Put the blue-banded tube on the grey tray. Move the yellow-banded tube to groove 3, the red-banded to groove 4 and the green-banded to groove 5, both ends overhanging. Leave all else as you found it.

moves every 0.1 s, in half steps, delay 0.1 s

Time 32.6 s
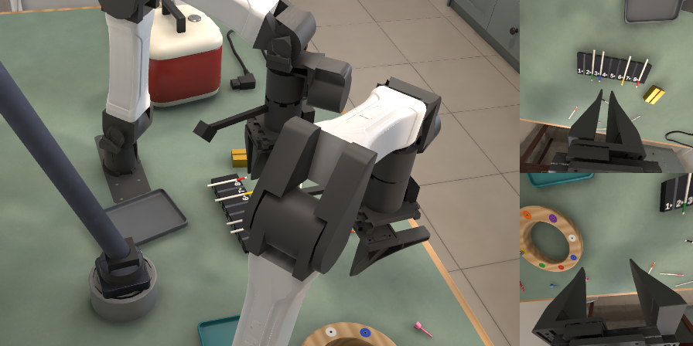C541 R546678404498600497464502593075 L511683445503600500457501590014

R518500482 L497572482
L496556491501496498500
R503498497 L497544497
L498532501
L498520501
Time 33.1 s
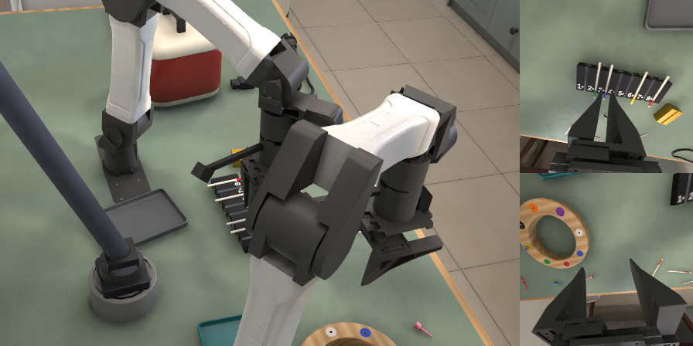C541 R548678402498600497464502593075 L511694443504600500454502589014

hold
L499506502
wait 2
L498508501
L495512503
L495518503504500501500
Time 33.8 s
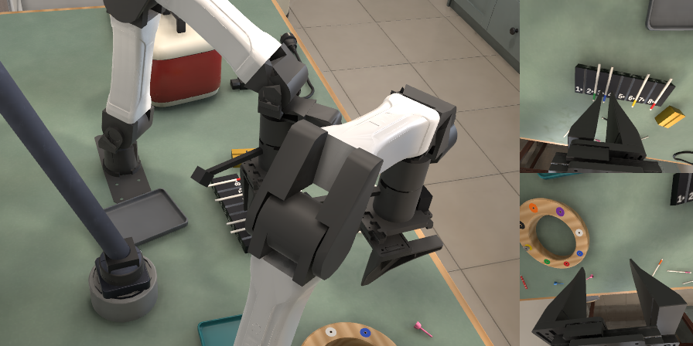C541 R548678402498600497464502593075 L511695443504600500455502589014

L497520503
L499520502
L498520501
L496516499
L498512501
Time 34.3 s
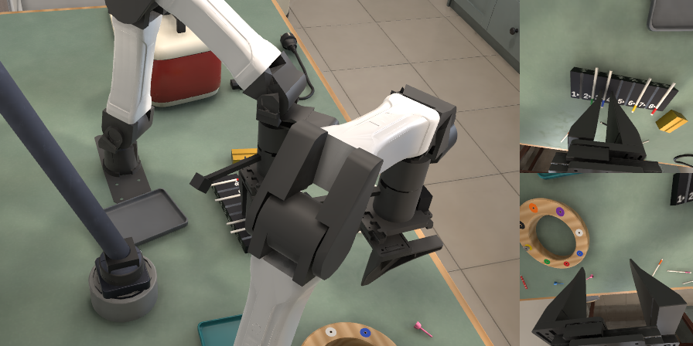C541 R548678402498600497464502593075 L510698443504600501454501589014

hold
hold
L498510501502498501492
hold
L495512503502500501500
hold
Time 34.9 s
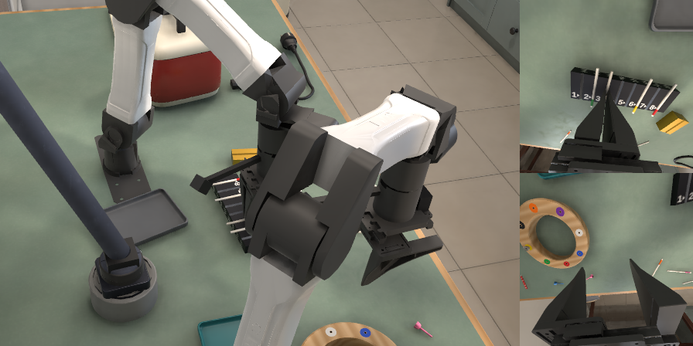C541 R548678402498600497464502593075 L510698443504600501454501589003

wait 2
L495498503
L493484502
L475466501
L457452498
L429456494
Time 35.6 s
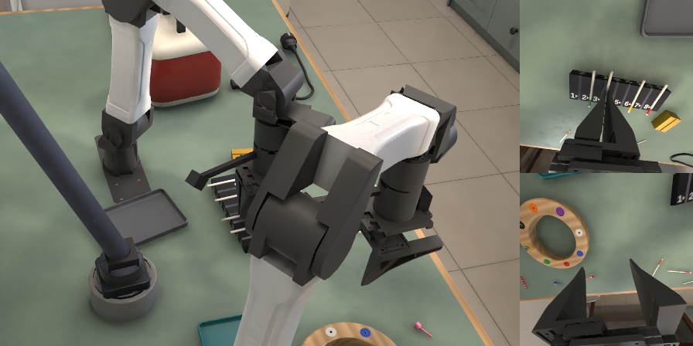C541 R548678402498600497464502593075 L506694443503600502454500589003

L404476495
L386494499
L387504501
L398508500
L406510500
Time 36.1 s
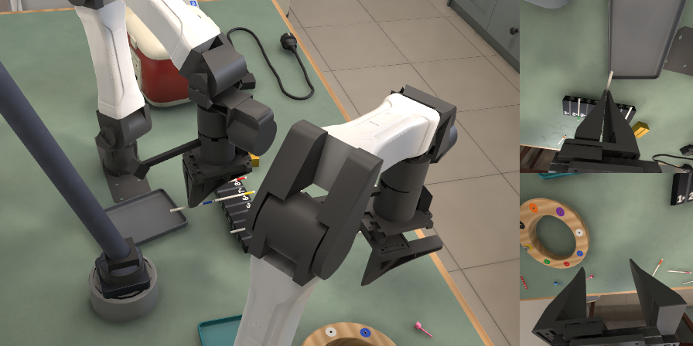C541 R548678402498600497464502593075 L480691442504600501454501589003

L420514498
L434518498
L451524498
L466526501
L483524501
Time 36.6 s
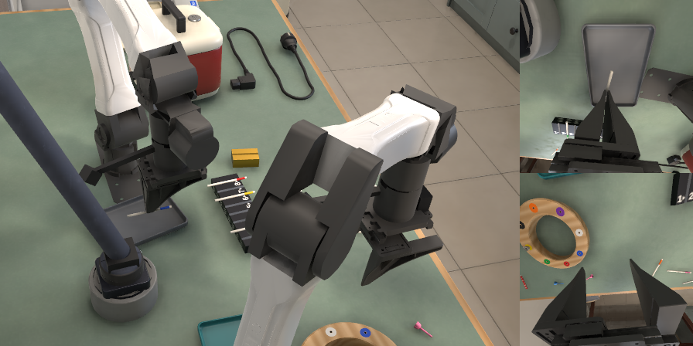C541 R548678402498600497464502593075 L468695441503600502454500589003

L493518502
L499510502
hold
hold
L502508501501500498500
L502516501499500496500
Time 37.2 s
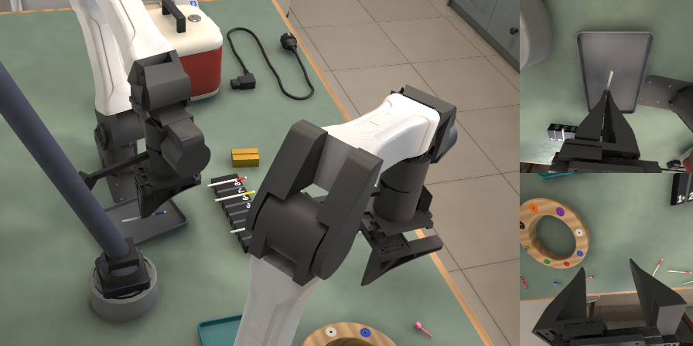C541 R548678402498600497464502593075 L467698441504600502454500589003

L499522502
L499522504
L501518502
L502516501501500498500
L499514502
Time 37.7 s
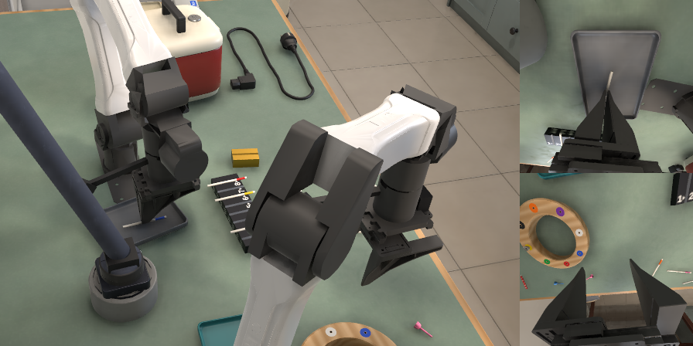C541 R548678402498600497464502593075 L467701441505600501454501589003

L501514502
hold
hold
L499514502501500498511
hold
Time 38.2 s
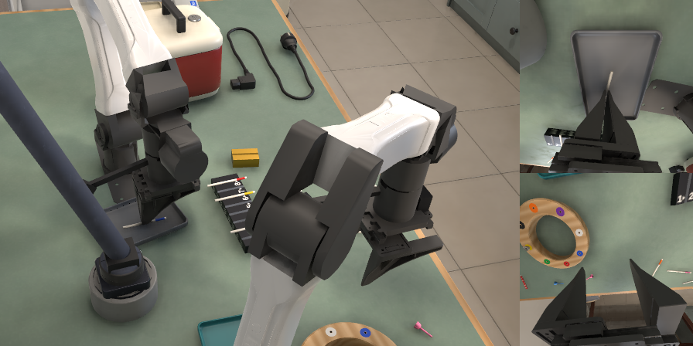C541 R548678402498600497464502593075 L467701441505600501454502589003

hold
hold
hold
hold
L501498504
L503482505
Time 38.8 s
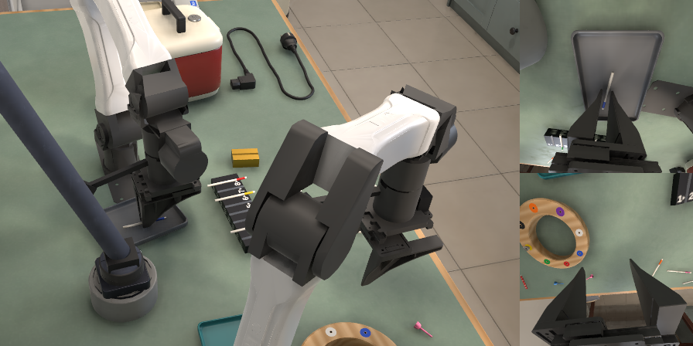C541 R548678402498600497464502593075 L467702441505600500454502589014

L512454508
L529434508
L561442520
L584468534501500498500
L599488547
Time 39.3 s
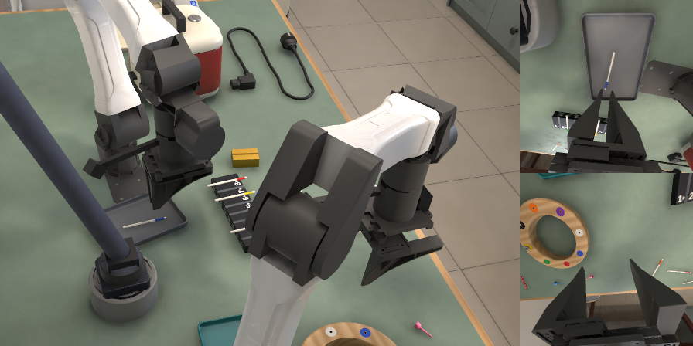C541 R548678402498600497464502593075 L476691445506600501454502589014

L602496550501500502500
L599500547
L590504540
L576508534502500501500
L565512529
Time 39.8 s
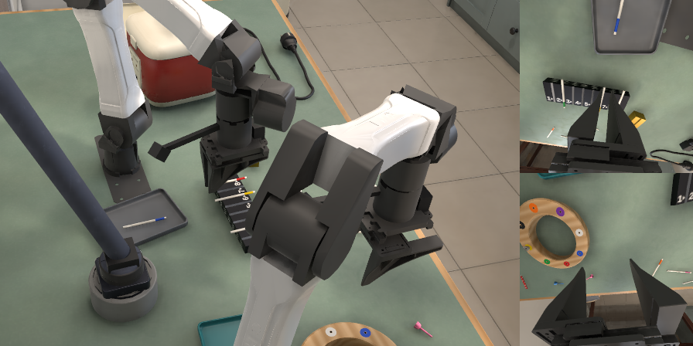C541 R548678402498600497464502593075 L497692455505600502454501589014

L548516520
L533518516
L521518508
L512514503
L506510500
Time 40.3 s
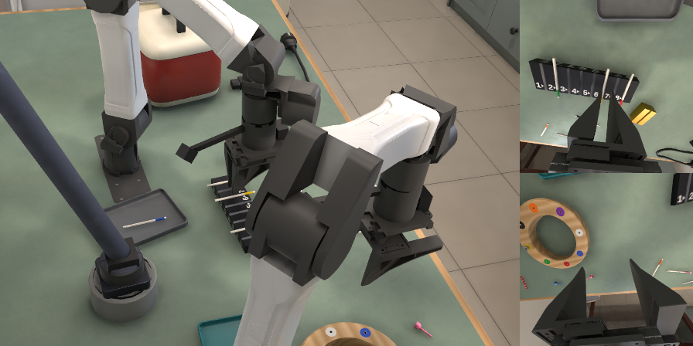C541 R548678402498600497464502593075 L504696458504600502454500589014

hold
L498504501499498502500
hold
L498504501
hold
L496510499499500502500
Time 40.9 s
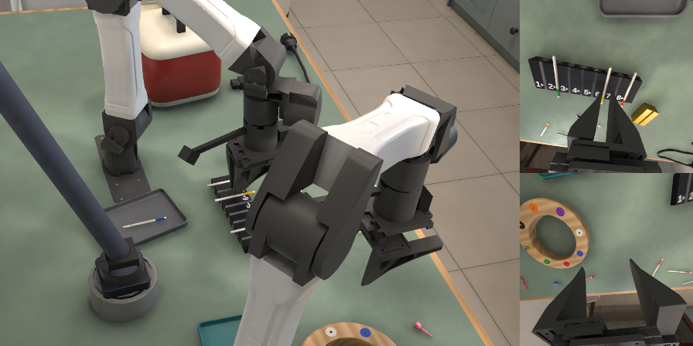C541 R548678402498600497464502593075 L505696458505600502453500588014

L497516497497500503500
L499518498
L499516498
L498512499
L498510499
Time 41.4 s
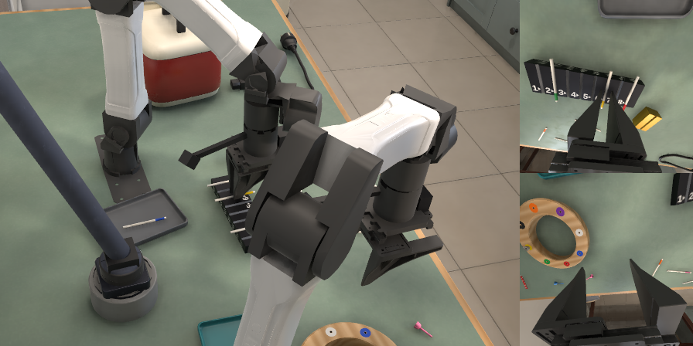C541 R548678402498600497464502593075 L505699458504600501453501588014

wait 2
L499510498500500500492
hold
L498510501
L496510501499500502497
L496510499
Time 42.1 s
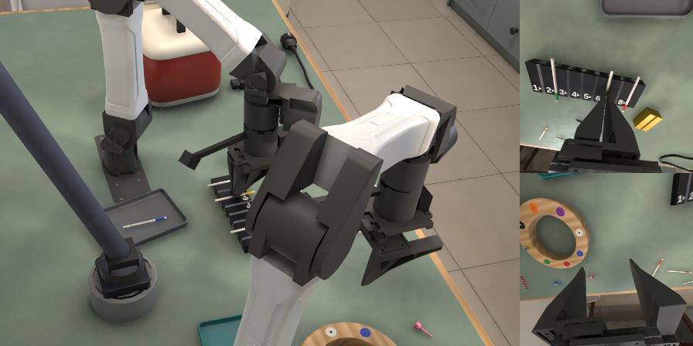C541 R548678402498600497464502593075 L505699457504600501453501588003

hold
L496510501499500502508
hold
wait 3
L496496501
L497482497
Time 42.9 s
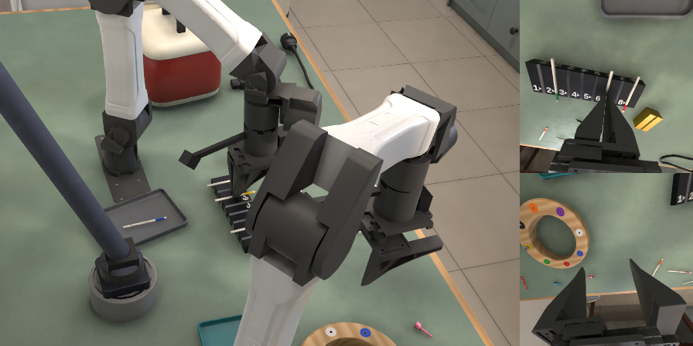C541 R548678402498600497464502593075 L505698458504600501453501588003

L504466480
L518456459501500498500
L525468441
L525490434
L519510447
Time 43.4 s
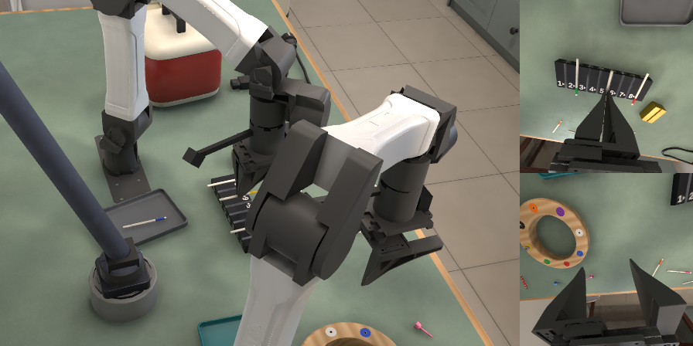C541 R548678402498600497464502593075 L508692448504600501454501589003

L513520460
L509520477
L507516490
L505510497501502498500
hold
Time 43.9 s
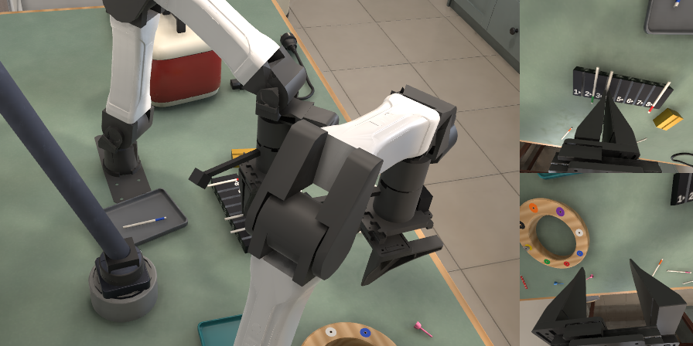C541 R548678402498600497464502593075 L510696443504600501454501589003

hold
hold
L501514504502500501500
L502520507502500499500
L501520504
L499516504
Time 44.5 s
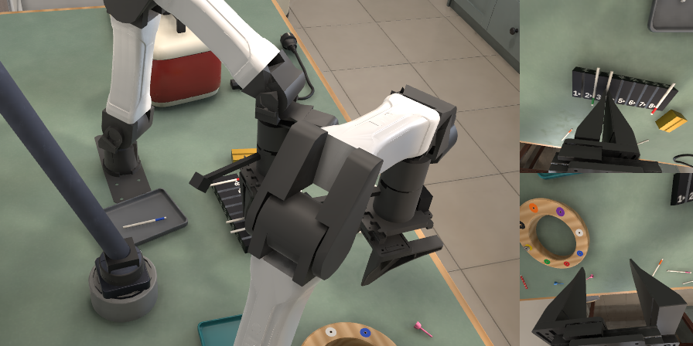C541 R548678402498600497464502593075 L510698444505600501454501589003

L499512502
L501510502
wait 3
L501508502502500501511
L501506502
hold
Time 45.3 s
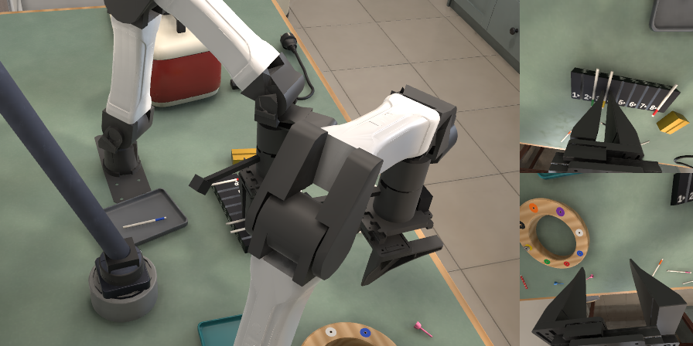C541 R548678402498600497464502593075 L510698443505600501454501589014

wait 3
L501494504
L500480508
L492466529
L483458553
L475466572
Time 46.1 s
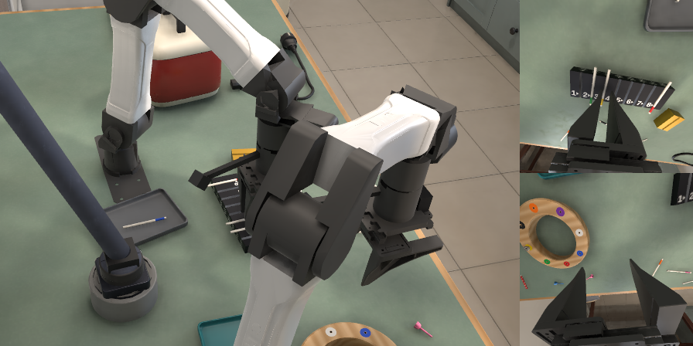C541 R548678402498600497464502593075 L509693448504600501454500589014

L467484580
L465502577
L468510568
L474514553
L481516536
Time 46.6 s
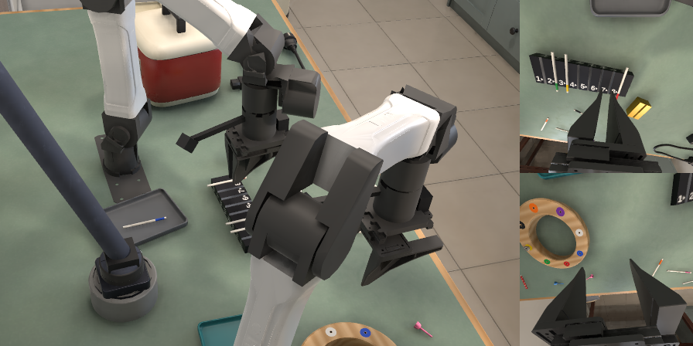C541 R548678402498600497464502593075 L502693464504600502454500589014

L488518519
L495516509
hold
L500504500
hold
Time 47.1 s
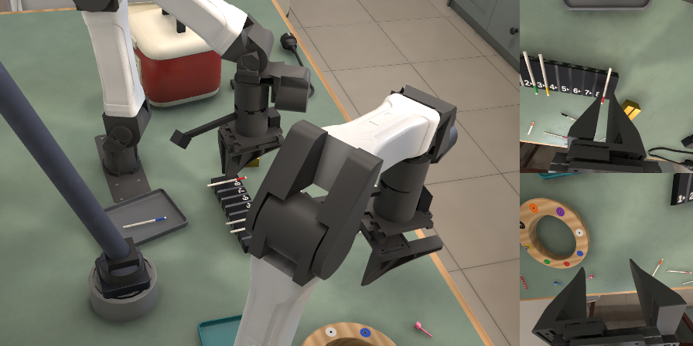C541 R548678402498600497464502593075 L501696467505600502454500589014

L498502499
L498502499
L498510499498498501500
L498516499
L499520498498500501500
L501518498498500501500
L500514500
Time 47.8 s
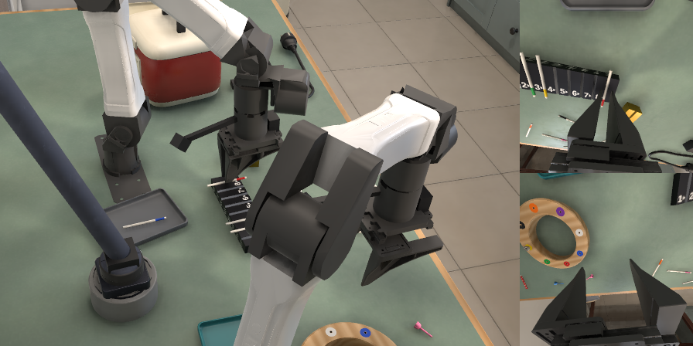C541 R548678402498600497464502593075 L501698467504600501454501589014

hold
L499508502
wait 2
L498508499499500502492
hold
L499510502500500500500
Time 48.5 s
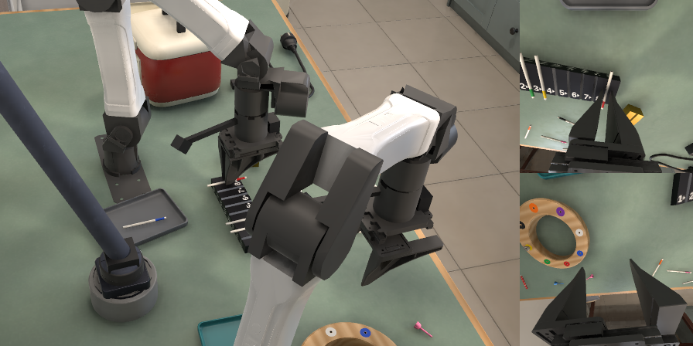C541 R548678402498600497464502593075 L501699467504600500454502589003

L499508502500500500497
hold
hold
L499510502500500500508
hold
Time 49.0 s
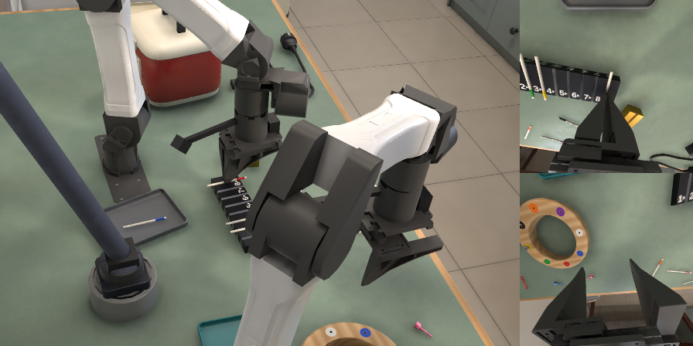C541 R548678402498600497464502593075 L501699467504600501454501589003

L500508500
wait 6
L499498502
L501484498
L507466481
L519454464
L526464445
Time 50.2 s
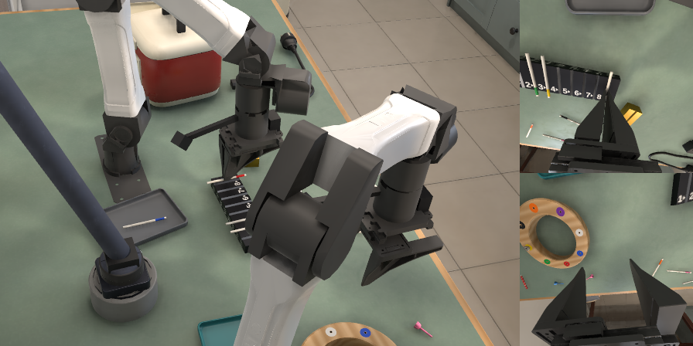C541 R548678402498600497464502593075 L502693463504600500454502589003

L527486435
L525504436502502501500
L521510442
L519514456
L516520467
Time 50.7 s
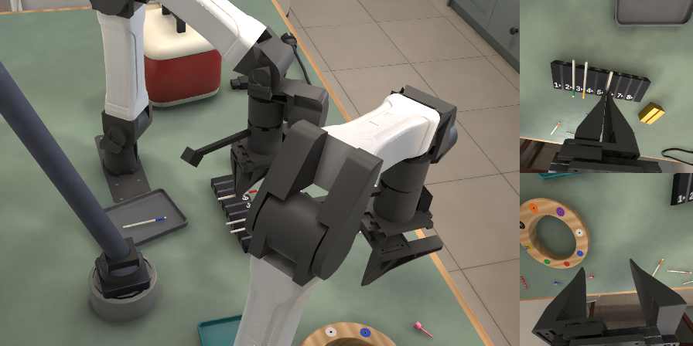C541 R548678402498600497464502593075 L507694450504600501454501589003

L509520482
L505514491
L502508499
hold
hold
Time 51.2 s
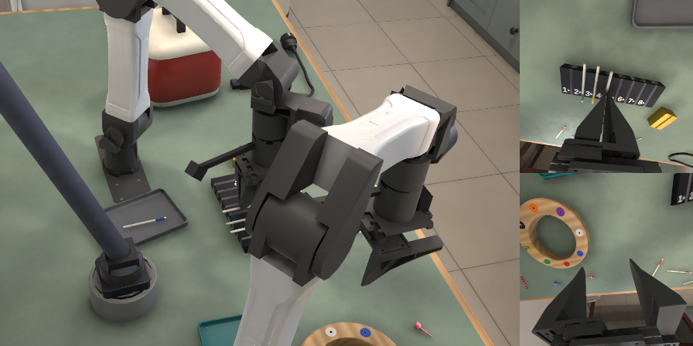C541 R548678402498600497464502593075 L508696448505600500454502589003

hold
L498512501
L497518503504498501500
L499518504
L499514502
L500510500
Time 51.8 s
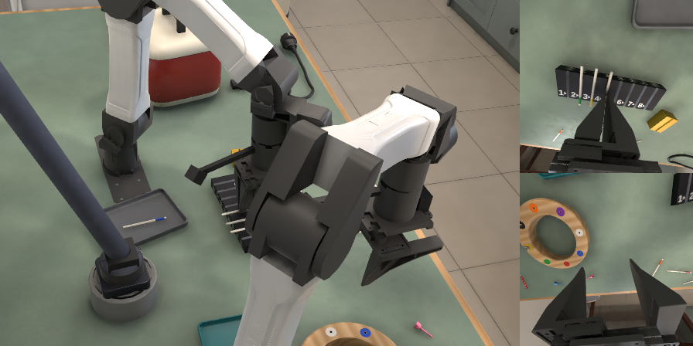C541 R548678402498600497464502593075 L508698448504600501454501589003

L498510499
hold
hold
L498508501502500501511
hold
hold
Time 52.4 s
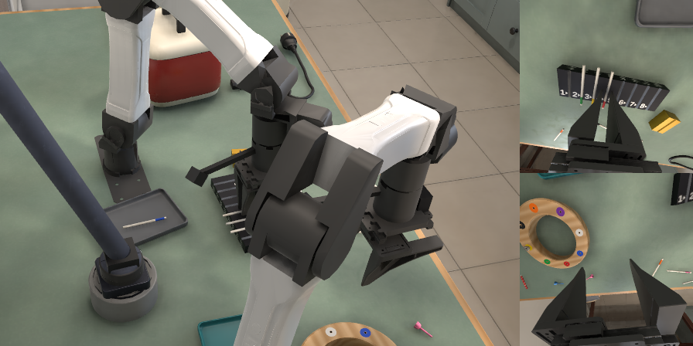C541 R548678402498600497464502593075 L508698448505600501454502589014

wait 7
L495498503
L496486501
L501470490
L513458477
L523468463
L522490459500500500500
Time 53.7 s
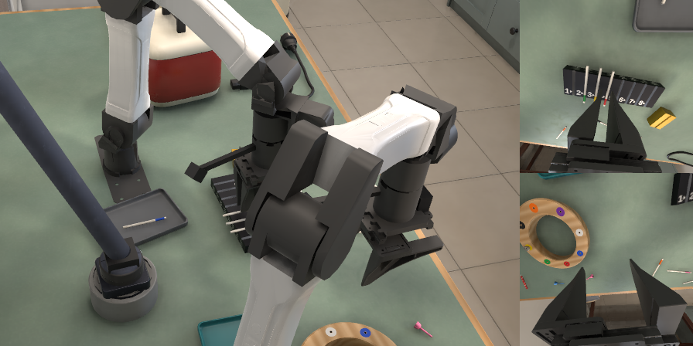C541 R548678402498600497464502593075 L509693445504600501454501589014

L516512465
L511520476
L506518487
L504514493
hold
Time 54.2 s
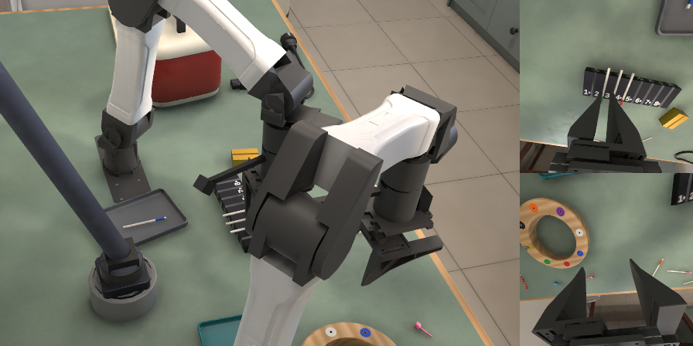C541 R548678402498600497464502593075 L512695439504600501454501589014

hold
hold
L498514499500500500500
L498522499
L498522499
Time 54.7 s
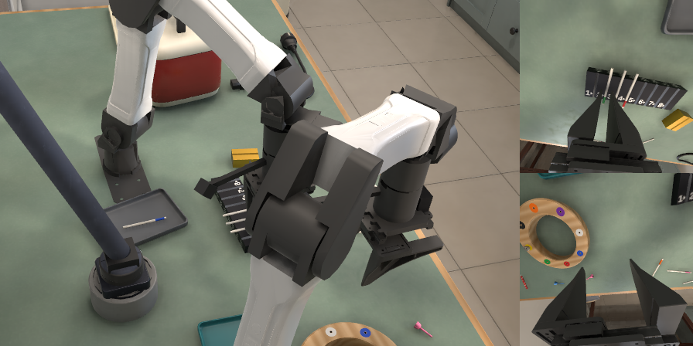C541 R548678402498600497464502593075 L512697439505600501454502589014

L498518499
L498512499
L498512499
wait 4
L498512499500500500492
hold
hold
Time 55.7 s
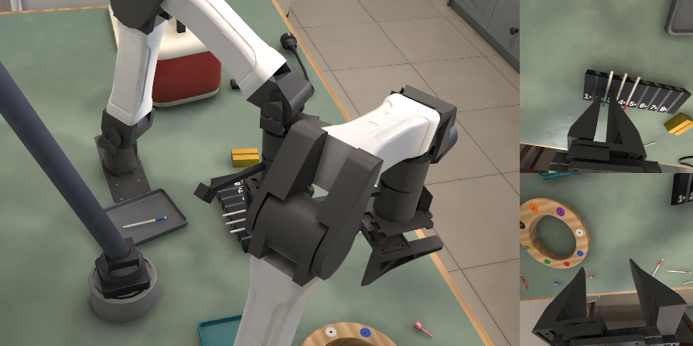C541 R548678402498600497464502593075 L512698439505600501454502589003

L498512499500500500497
hold
hold
L498512499502500501508
L498512499
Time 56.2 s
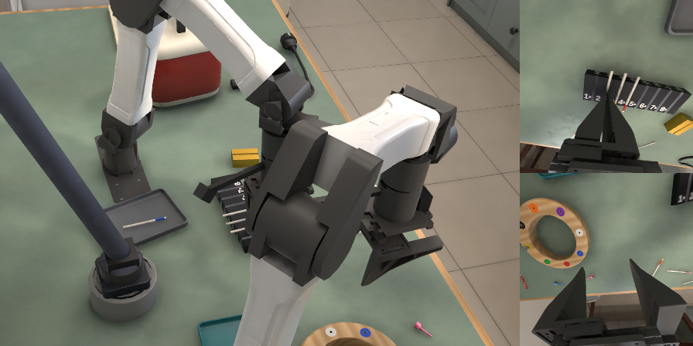C541 R548678402498600497464502593075 L512698439505600501454502589003

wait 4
L498498499
L495484503
L491468518
L488458536
L485466552
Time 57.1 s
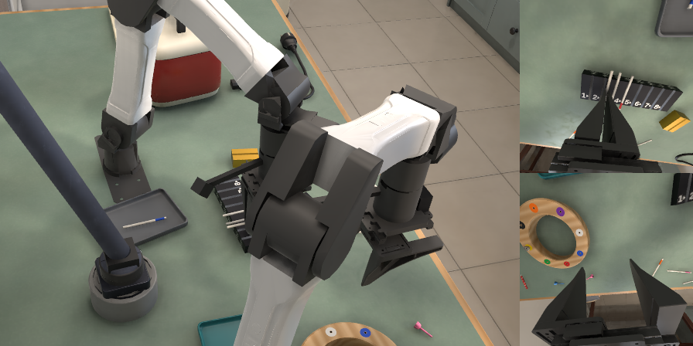C541 R548678402498600497464502593075 L510694442504600501454501589003

L482486562
L480508557
L483518543
L491518524
L497514512500500500500
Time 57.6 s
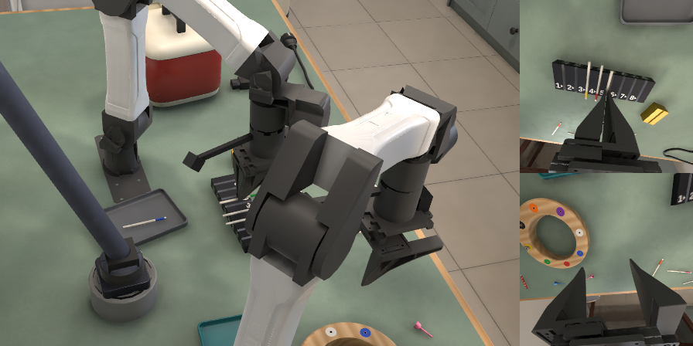C541 R548678402498600497464502593075 L507695453504600501454501589003

L501508504
hold
hold
hold
L498510501
L498518501498498501500
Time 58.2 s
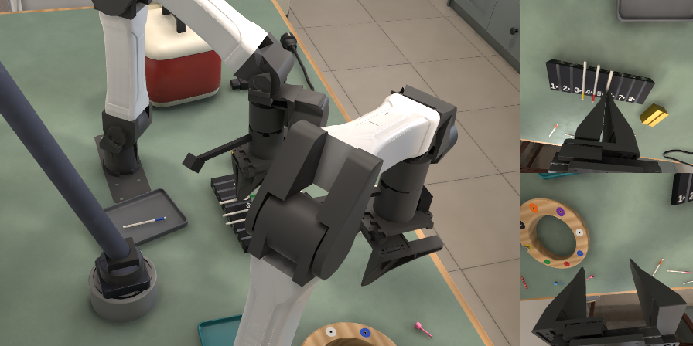C541 R548678402498600497464502593075 L507696453505600501454501589003

L497520503
L498518501
L498512499
L498510501
hold
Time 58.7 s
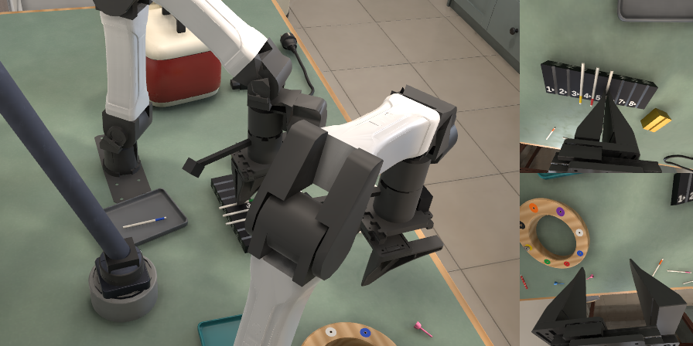C541 R548678402498600497464502593075 L507698453505600500453502588003

hold
L496508501499500502511
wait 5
L498496501
L497478503
L496446507
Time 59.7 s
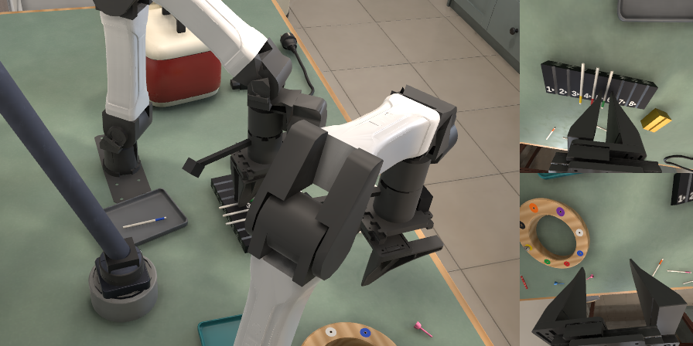C541 R548678402498600497464502593075 L506697454504600501453501588014

L496418513
L491410533
L480422548
L479446546
L484464533500502500500
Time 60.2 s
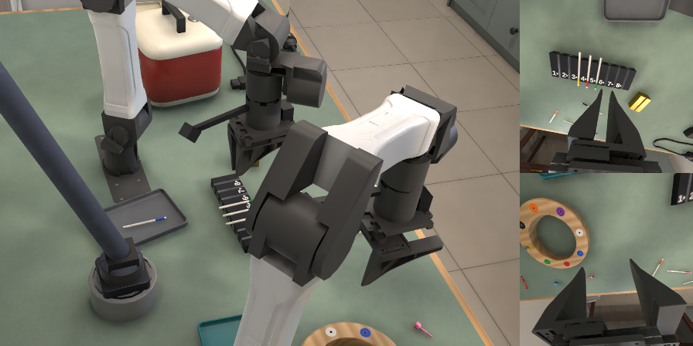C541 R548678402498600497464502593075 L504682460504600501453502588014

L493480519
hold
hold
hold
hold
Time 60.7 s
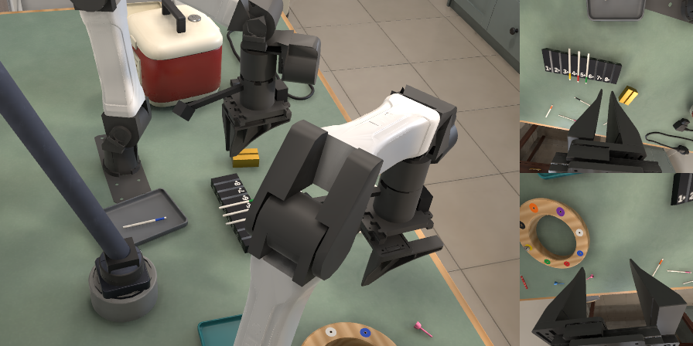C541 R548678402498600497464502593075 L502679464504600501454501589014

hold
hold
hold
hold
hold
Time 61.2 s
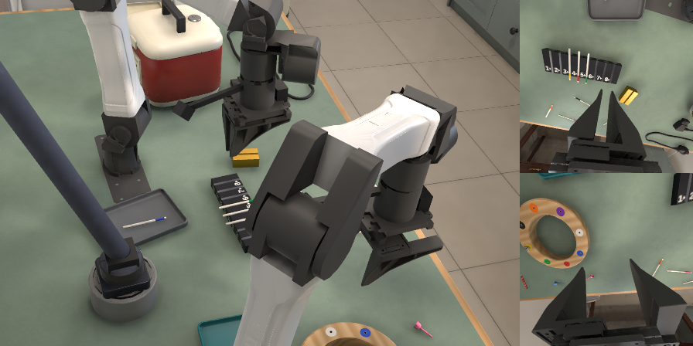C541 R548678402498600497464502593075 L502679464504600501454501589014

hold
hold
hold
hold
hold
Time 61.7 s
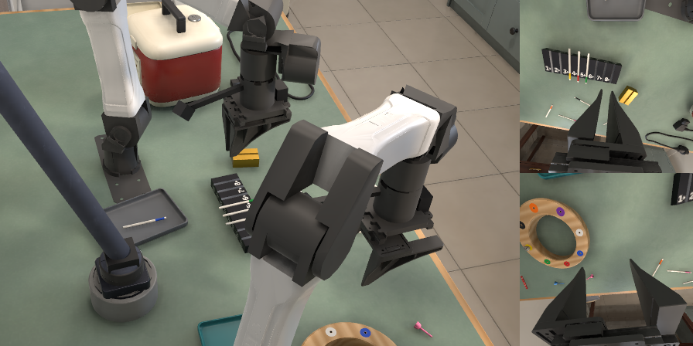C541 R548678402498600497464502593075 L502679464504600501454501589014

done
